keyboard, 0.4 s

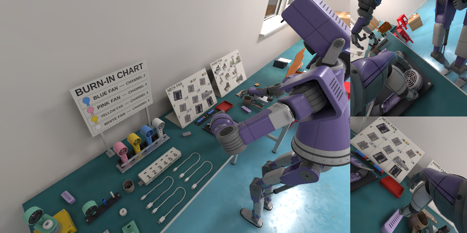R 486 785 1074, -28 92 27, -75 -38 54, 64, tips 15 7 125, 24 87 125, 6 86 126, -10 40 66. L 317 858 791, 0 100 -1, -84 -1 -54, 64, tips 15 -7 124, 24 -86 125, 6 -86 125, -10 -41 61. Base. Camera 899, -3 65 76, 100 5 0

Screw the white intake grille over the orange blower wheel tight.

R> x1 L> q38 ring 0 0 2
